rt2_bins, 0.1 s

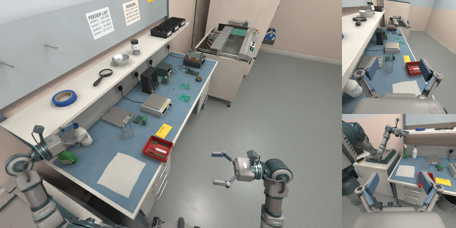R 320 -93 389, -5 99 -15, 100 5 -3, 96. L 380 493 395, 90 -40 -17, -39 -92 6, 96. Base. Camera 64 17 932, 67 13 -73, 19 -98 0

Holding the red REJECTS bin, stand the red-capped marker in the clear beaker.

0 128 129 128 128 128 128 0 128 129 128 128 128 128 0 129 126 130
